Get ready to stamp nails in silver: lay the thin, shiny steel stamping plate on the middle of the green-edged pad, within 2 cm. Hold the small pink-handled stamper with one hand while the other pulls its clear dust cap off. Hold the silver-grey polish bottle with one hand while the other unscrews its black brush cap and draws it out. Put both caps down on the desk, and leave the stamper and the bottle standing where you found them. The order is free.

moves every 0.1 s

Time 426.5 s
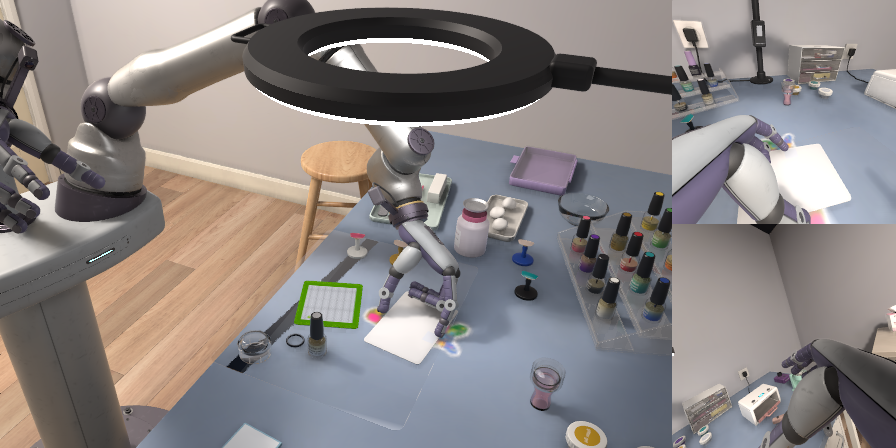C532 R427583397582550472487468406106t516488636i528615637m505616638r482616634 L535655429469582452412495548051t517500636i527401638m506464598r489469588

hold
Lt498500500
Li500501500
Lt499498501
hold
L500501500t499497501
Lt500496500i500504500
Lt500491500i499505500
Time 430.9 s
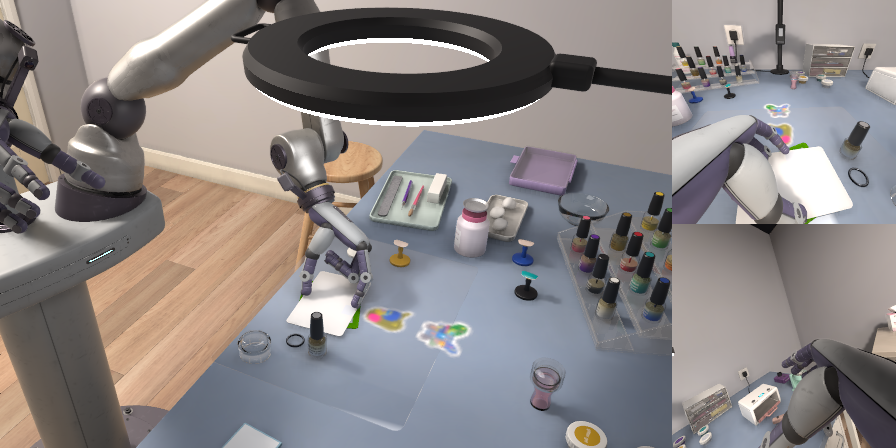C532 R427583397582550472487468406106t516488636i528615637m506616638r482616634 L504655442480582446404494527039t515494637i526408638m505468579r489472570

Lt501502501i500496501m500498513r500499512
Lt501506500i501490500m500496513r500498515
Lt501508500i501489500m500497510r500498511
Li500493499m500497509r500498507
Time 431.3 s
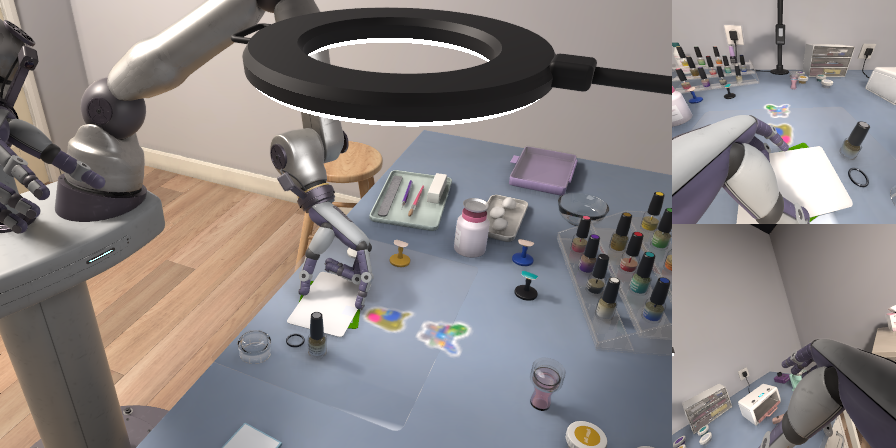C532 R427583397582550472487468406106t516488636i528615637m505616638r482616634 L504655442480582446404494527050t516499637i527399638m506465592r489471585

Lt500502500i500498500
hold
Lm500500501
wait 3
Rr500498500
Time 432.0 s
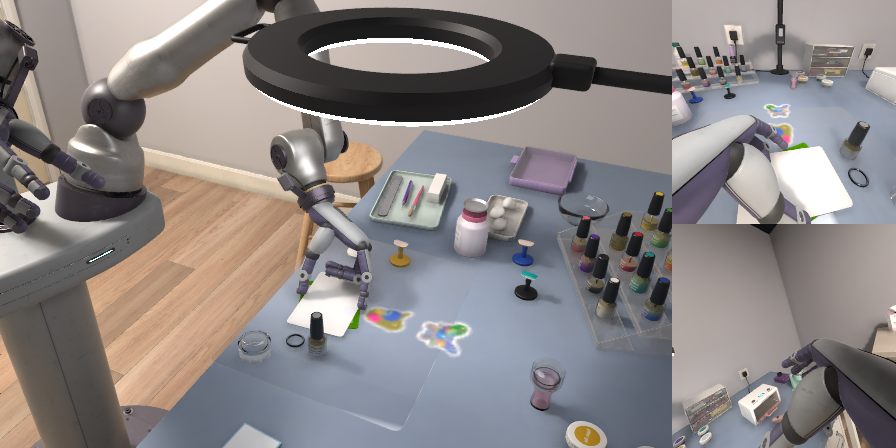C532 R427583397582550472487468406106t516488636i528615637m506616638r482616634 L504655442480582446404494527054t516501637i527397638m505464599r489469588

Rr502477502
Rr505442490
Rr506427466
Rr504444456
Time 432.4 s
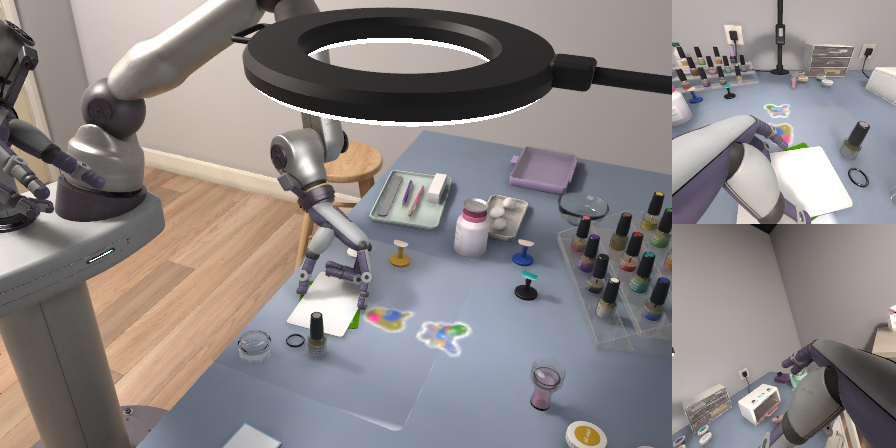C532 R427583397582550472487468406106t516488636i528615637m506616638r488546614 L504655442480582446404494527054t516501637i527397638m506464599r489469588

Rr502475472
Rr500494490
Rr500497492
R501501500500499500500t500503501i500497501m500497500 L500498500
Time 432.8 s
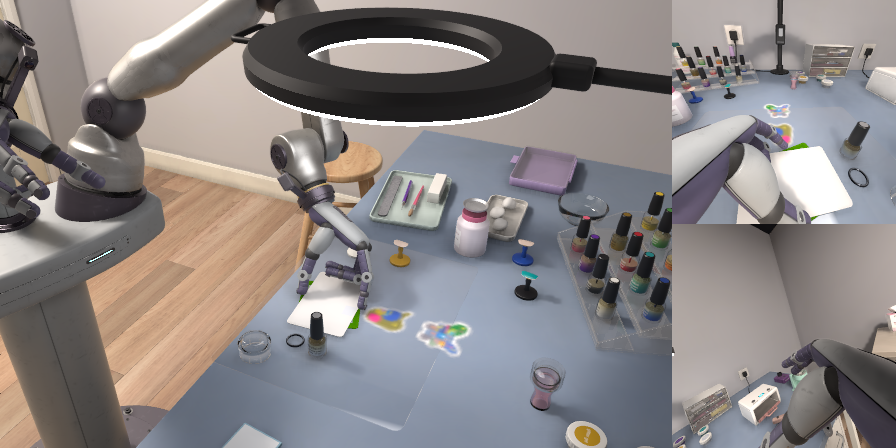C532 R427583397582550472487468406106t516488636i528615637m506616638r489531591 L504655442480582446404494527054t516501637i527397638m506464599r489469588

R507504499502495498500t500509501i499491501m500491500 L501490500
R513507497504490497500t500511501i499489500m500488500 L503484498499500500500
R517510496506487497500t500512500i499490499m500488500 L511485493496500501500
R521511497508485497500t500511500i499491500m500488500 L519489489495499501500t500498500i500503500
